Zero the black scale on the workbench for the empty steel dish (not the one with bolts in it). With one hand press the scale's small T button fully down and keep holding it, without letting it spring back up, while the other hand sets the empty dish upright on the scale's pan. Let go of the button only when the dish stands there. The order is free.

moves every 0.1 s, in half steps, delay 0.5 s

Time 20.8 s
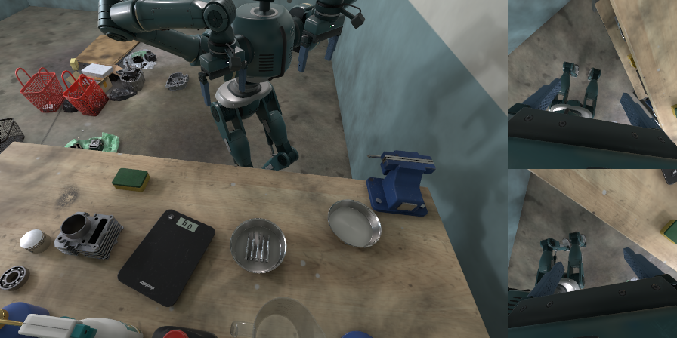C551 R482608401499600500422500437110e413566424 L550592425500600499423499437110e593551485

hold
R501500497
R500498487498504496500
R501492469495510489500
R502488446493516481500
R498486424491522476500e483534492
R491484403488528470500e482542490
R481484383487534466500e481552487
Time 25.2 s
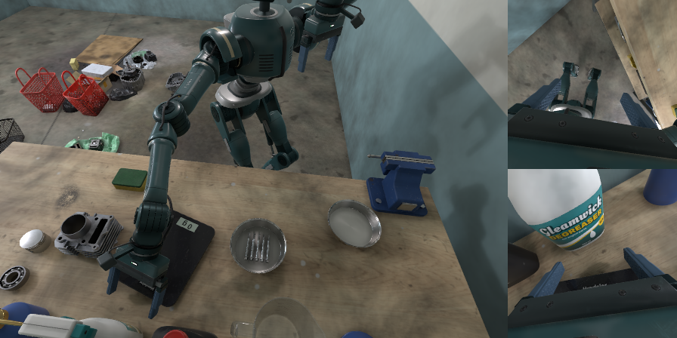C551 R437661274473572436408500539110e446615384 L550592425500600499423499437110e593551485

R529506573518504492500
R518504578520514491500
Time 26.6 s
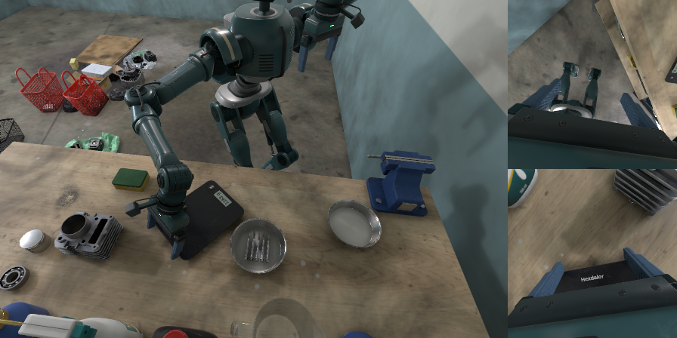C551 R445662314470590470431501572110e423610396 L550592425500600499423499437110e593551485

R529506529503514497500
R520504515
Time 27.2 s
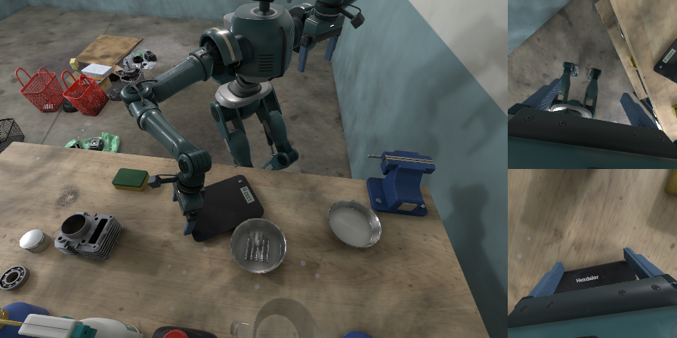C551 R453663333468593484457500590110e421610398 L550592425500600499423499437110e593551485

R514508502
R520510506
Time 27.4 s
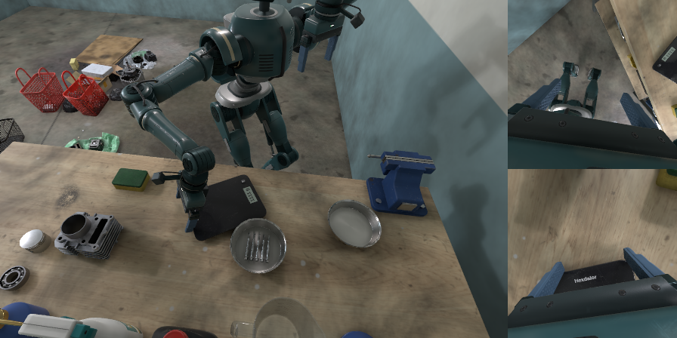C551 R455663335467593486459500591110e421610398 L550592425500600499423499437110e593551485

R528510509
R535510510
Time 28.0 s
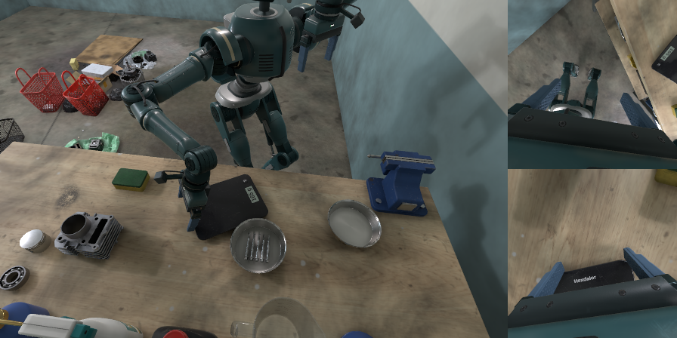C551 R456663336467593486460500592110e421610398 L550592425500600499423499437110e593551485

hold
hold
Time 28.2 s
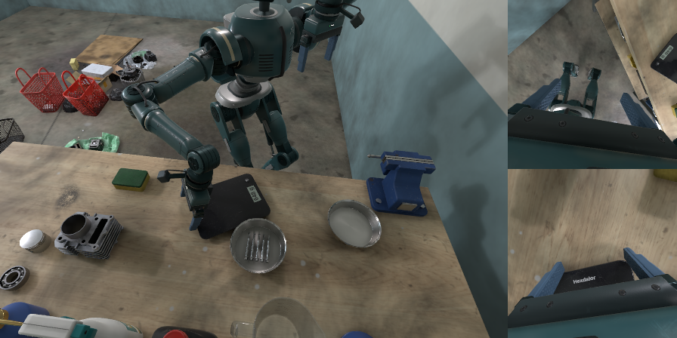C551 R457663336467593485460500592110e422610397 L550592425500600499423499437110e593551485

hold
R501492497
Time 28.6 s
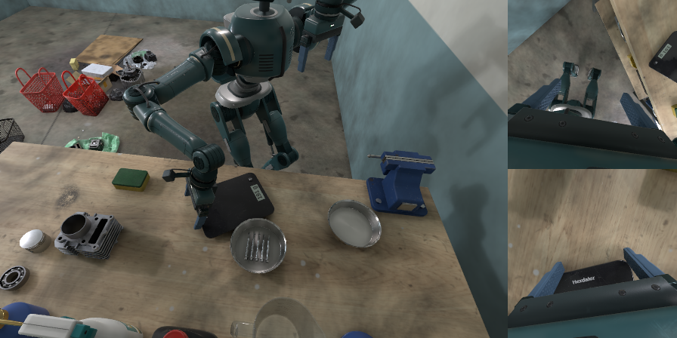C551 R460664337468594486460500592110e423611397 L550592425500600499423499437110e593551485

R532442498500490491460
R563440498499484487460
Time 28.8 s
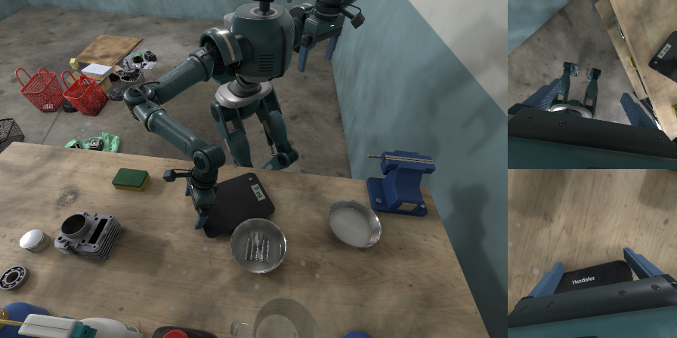C551 R461664338468594486460500592110e423611397 L550592425500600499423499437110e593551485

R588446499500480485460
R601456500500478485460
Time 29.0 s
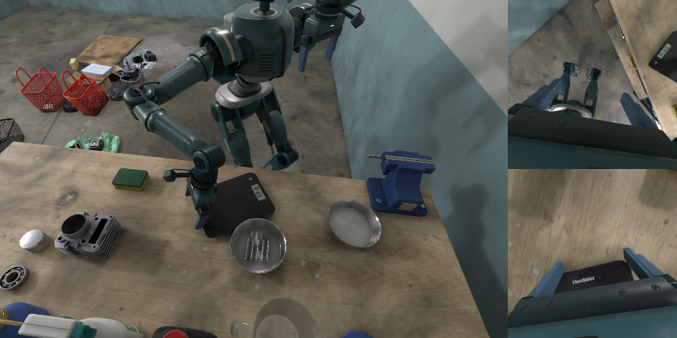C551 R461663338468594486459500591110e423611397 L550592425500600499423499437110e593551485

R607466499499478483466e549498469
R610474500499478483500e554494469
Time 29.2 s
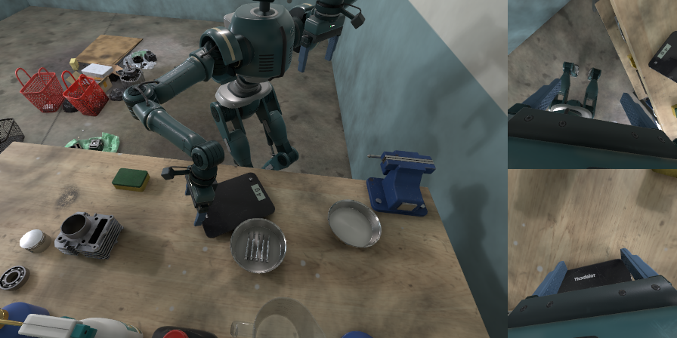C551 R462659337470594485458501591095e423610397 L550592425500600499423499437110e593551485

R611478502499478483500e554502473
R614482503499478483500e558504473
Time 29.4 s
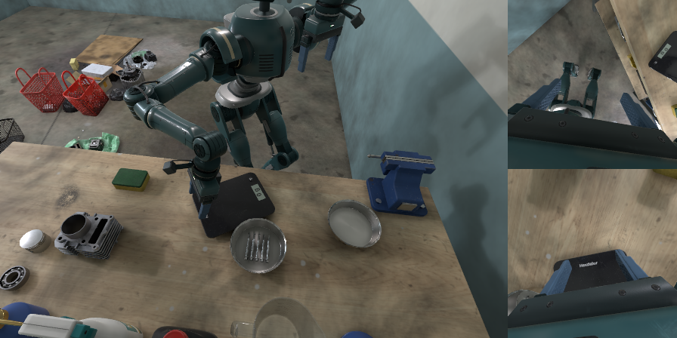C551 R468652337475595484454503589077e425610395 L550592425500600499423499437110e593551485

R615488500499478483500
R615490500497478484500
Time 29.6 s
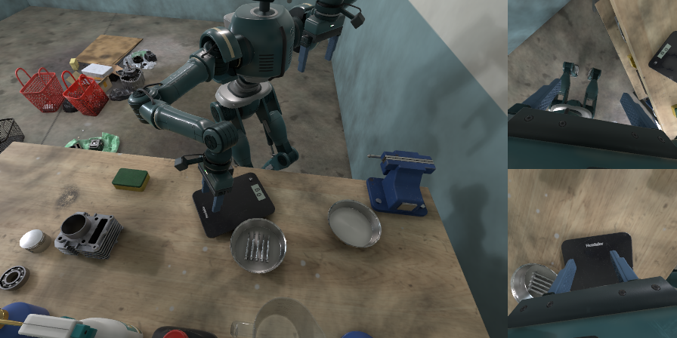C551 R478647337482597482447506585059e429610392 L550592425500600499423499437110e593551485

R615492500499478483500
R613496501499478483500
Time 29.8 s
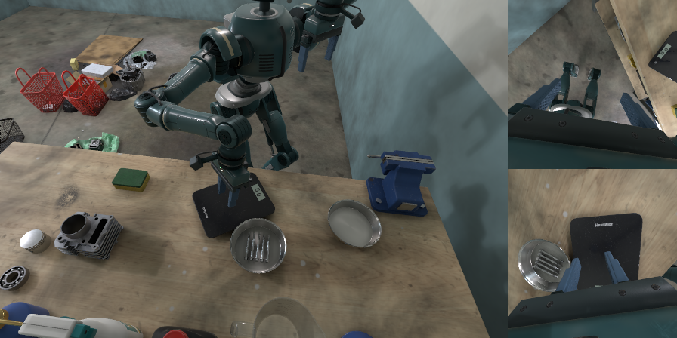C551 R490645337489597480441509580041e435609389 L550592425500600499423499437110e593551485

R615500500498478481500
R612506499498478481500
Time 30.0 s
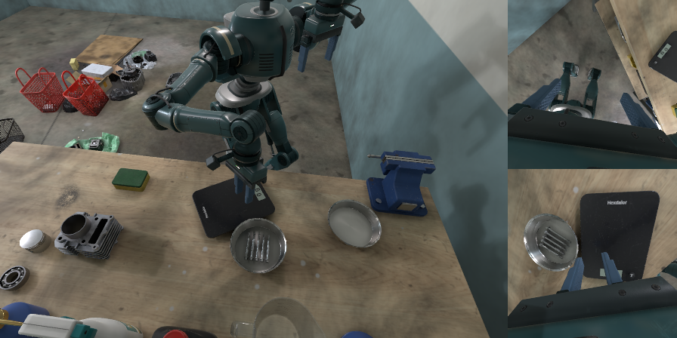C551 R499643338495598480436512576034e441610386 L550592425500600499423499437110e593551485

R609510498499480483500
R600516498498482486500
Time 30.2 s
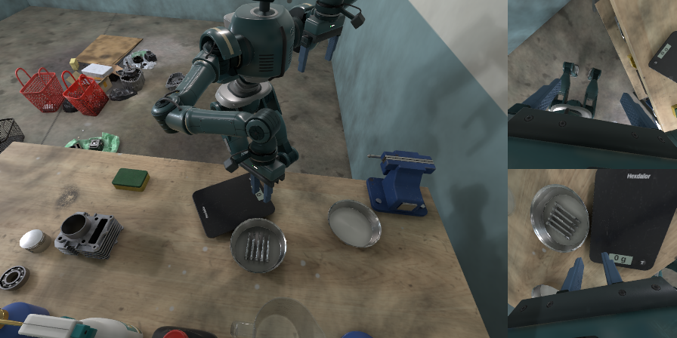C551 R514641338504598479430518569034e448610383 L550592425500600499423499437110e593551485

R590522498498486490500
R566528496499492494500
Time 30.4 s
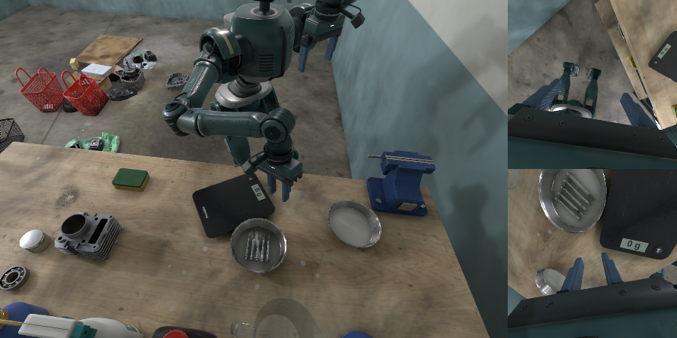C551 R523641338510597480427521565034e456611381 L550592425500600499423499437110e593551485

R542528496
R521520497
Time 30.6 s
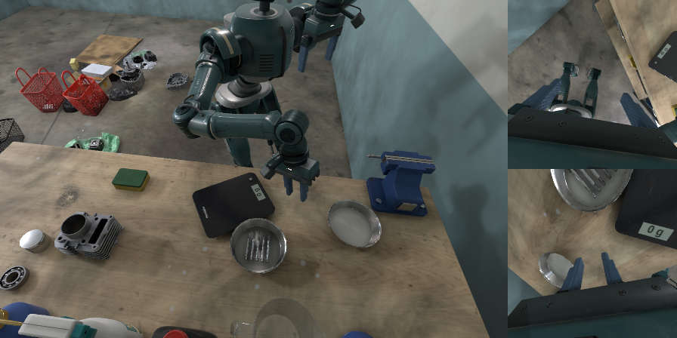C551 R538641338520596481423527557034e463612380 L550592425500600499423499437110e593551485

R508510498
hold
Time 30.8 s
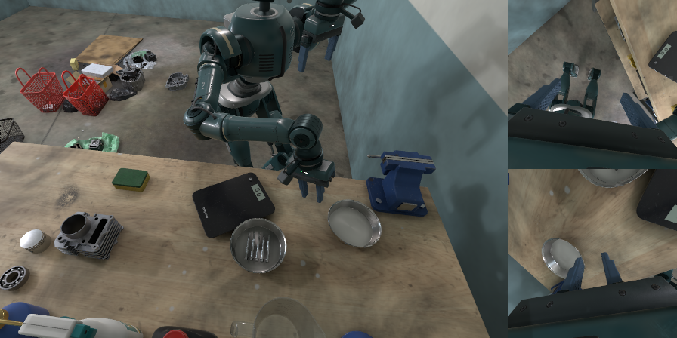C551 R549643338526595482420532552034e470613380 L550592425500600499423499437110e593551485

hold
R500500500
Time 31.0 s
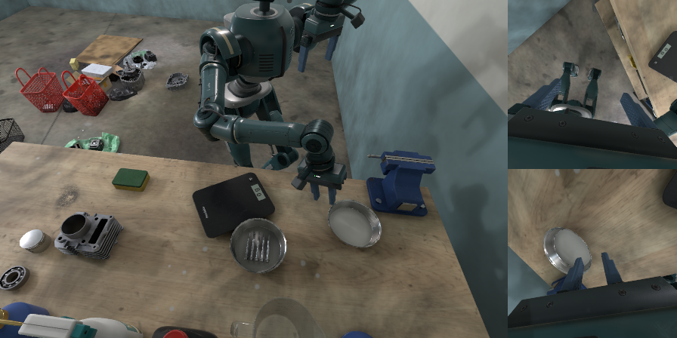C551 R557646338529594483419533549034e476613380 L550592425500600499423499437110e593551485

hold
R502504499
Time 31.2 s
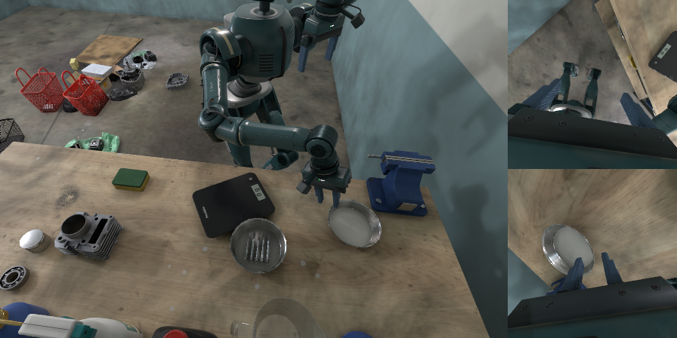C551 R560648338529594483419534549034e478614381 L550592425500600499423499437110e593551485

R507522497
R514542496
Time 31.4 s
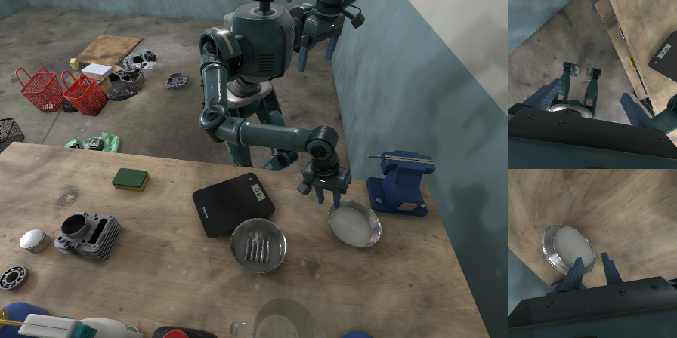C551 R560649338529594483419534549034e479614381 L550592425500600499423499437110e593551485

R515550495
R514544496500502500466
R509532496
R505522497
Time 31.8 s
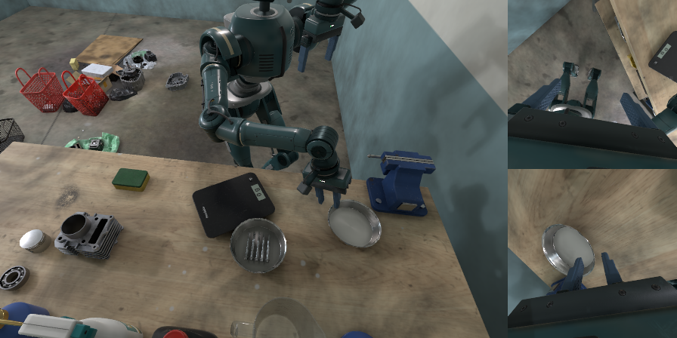C551 R560649337529594483419534549034e479615381 L550592425500600499423499437110e593551485

R503512497
hold
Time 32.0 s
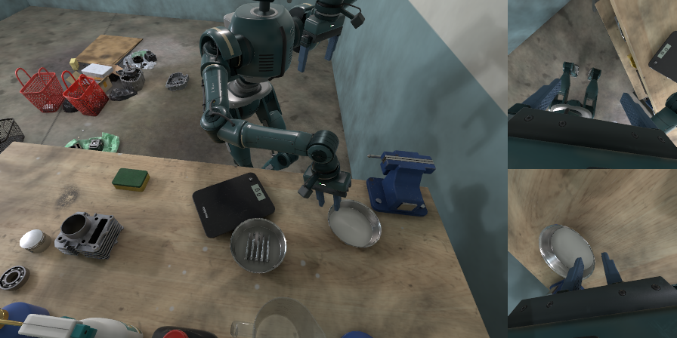C551 R561652337529594483419534548034e480616381 L550592425500600499423499437110e593551485

hold
R500498500
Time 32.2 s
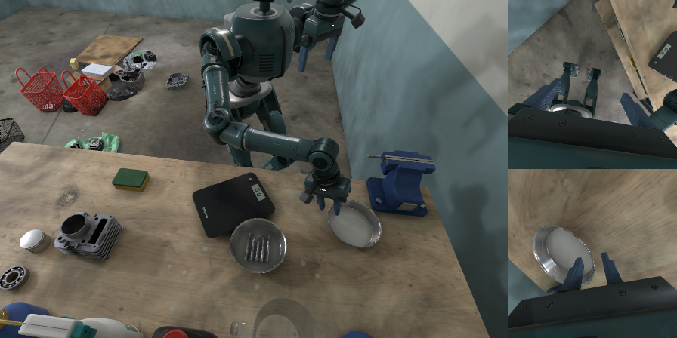C551 R563658337529594483420534549034e481618381 L550592425500600499423499437110e593551485

R500490500
R500478500
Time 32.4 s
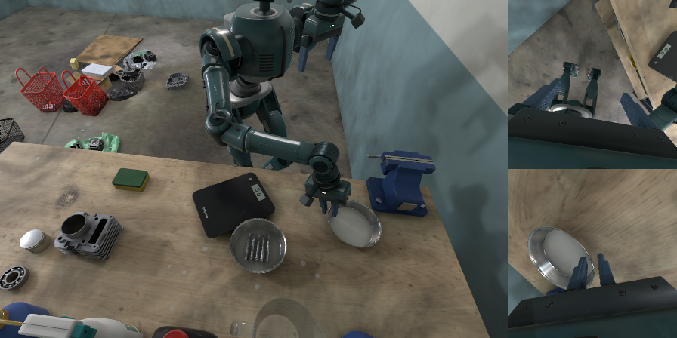C551 R564660336529594483420534549015e482619382 L550592425500600499423499437110e593551485

R502454499
R503438501
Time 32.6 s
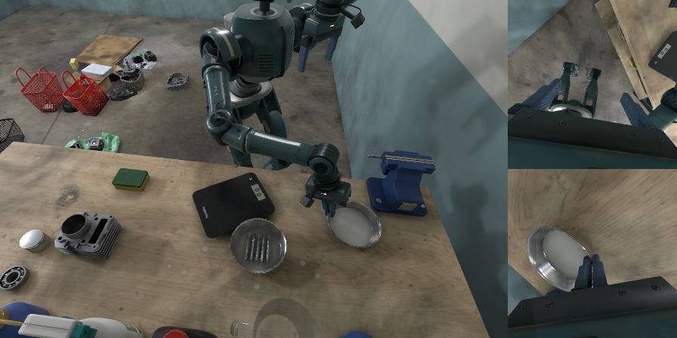C551 R564661336529594482420534549005e482619382 L550592425500600499423499437110e593551485

R501440502498498496500
R499456503
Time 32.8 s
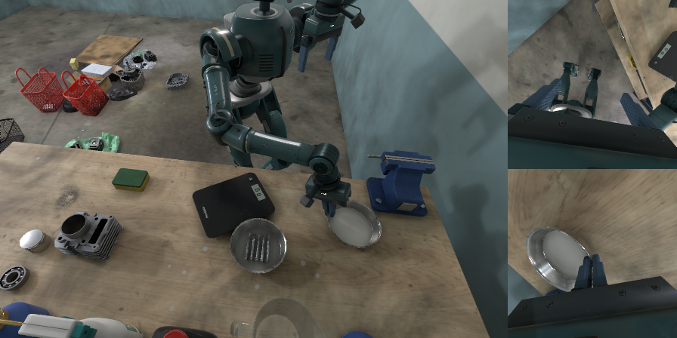C551 R564661336529594483420534549004e482619382 L550592425500600499423499437110e593551485

R500476500
hold
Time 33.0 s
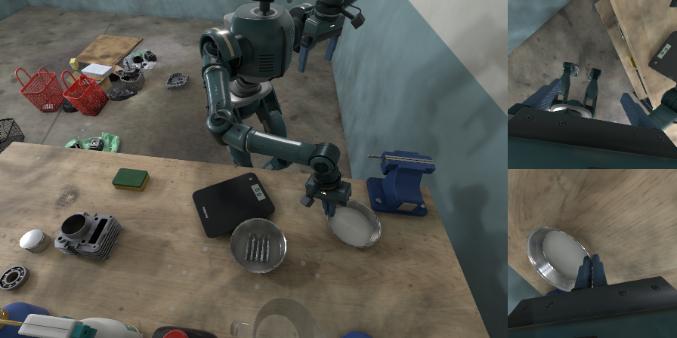C551 R564659336528594483420533549004e483618382 L550592425500600499423499437110e593551485

hold
hold
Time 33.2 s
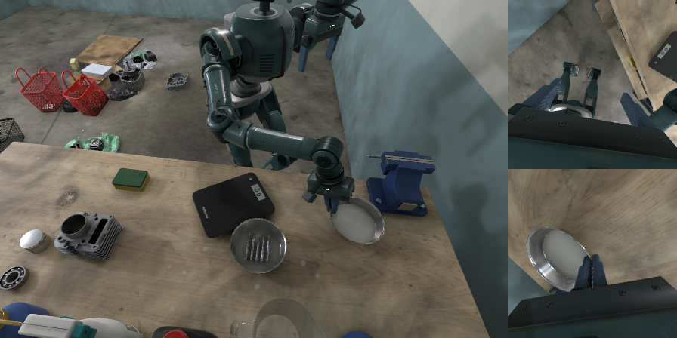C551 R564653336528594483420533549004e483615381 L550592425500600499423499437110e593551485

R484494503 L490510493496506500460
R463492506 L482520484491512500460
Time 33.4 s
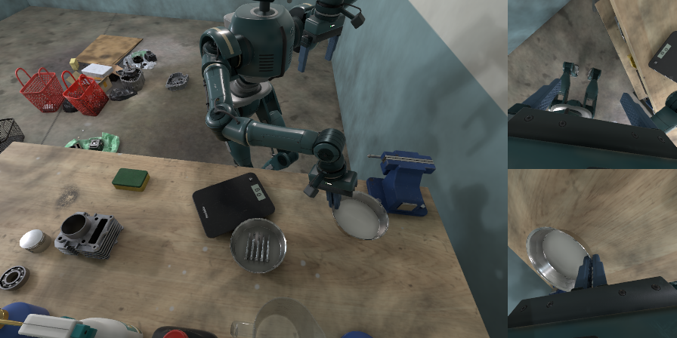C551 R564648336529594483419534549004e483613381 L550592425500600499423499437110e593551485

R442488509 L474530477487518500460
R431488512 L467536471482524499460
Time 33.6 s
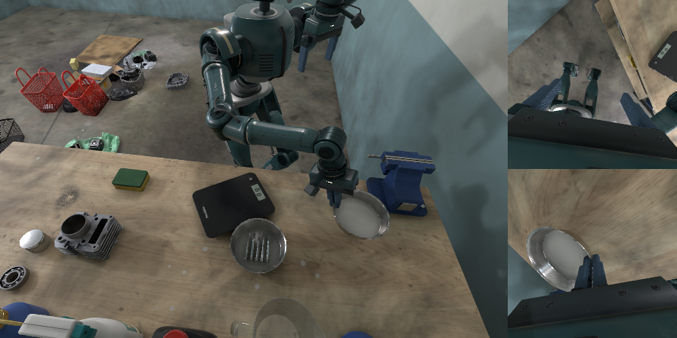C551 R564648336529594483419534549004e483613381 L550592425500600499423499437110e593551485

R418488513 L464542466478528499460
R410490515 L462544460478528499460
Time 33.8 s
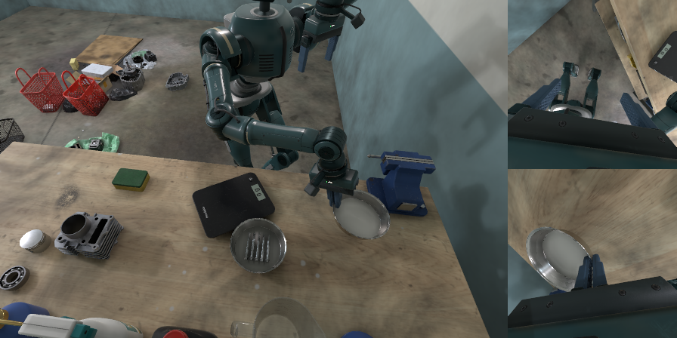C551 R564648336529594483419534549004e483613381 L550592425500600499423499437110e593551485

R408490516 L461544458478528499460e493514481
R406492517 L461544458478530499460e493514481
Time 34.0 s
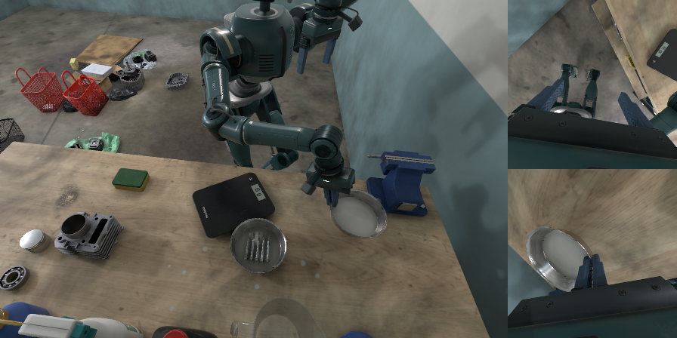C551 R560647337529594483419534548004e479613381 L548594424500600496420497440097e593552485

R406494517 L463544458478530499460
R406494517 L463544458478528501460
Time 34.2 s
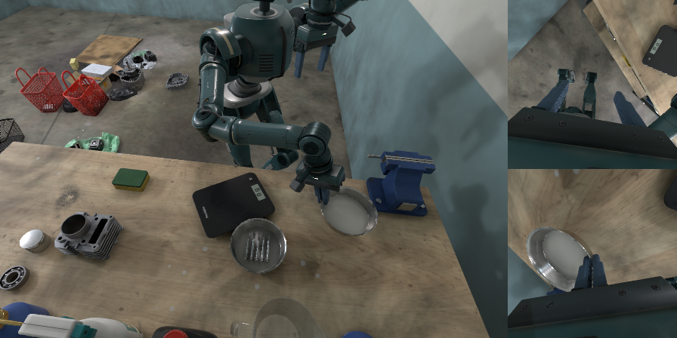C551 R555646338529594483420534549004e472614380 L546597421500600492417495445083e593553483

R406498517499500498500 L464544455477528502466
R408498516 L464542455476528500500
